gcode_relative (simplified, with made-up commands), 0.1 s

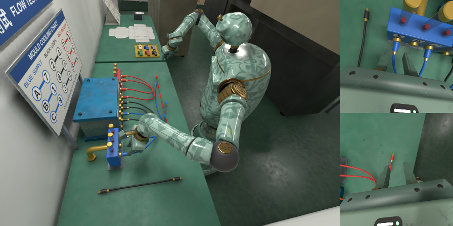R 460 -275 207, 32 -35 -88, -74 -68 0, 34. L 497 462 125, 44 15 -88, 34 -94 1, 34. Base. Camera 311 799 790, 4 -67 -74, -98 -15 9

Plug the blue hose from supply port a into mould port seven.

T1 G91 G1 X-9.0 Y5.2 Z0.3 A-0.1 B-0.2 C-4.0 S33.5
T2 G91 G1 X-5.5 Y-18.3 Z8.7 A0.1 B0.2 C2.4 S33.5
